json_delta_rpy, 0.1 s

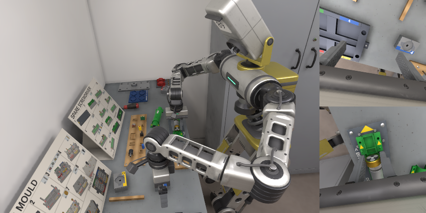R 320 -148 48, 0 0 -100, 99 -11 0, 31. L 465 297 153, 0 0 -100, 0 -100 0, 110. Base. Camera 496 766 758, -8 -85 -52, -99 14 -7

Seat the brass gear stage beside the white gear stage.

{"right": {"position": {"x": 0.1, "y": -0.2, "z": -2.8}, "grip": 0.25}}
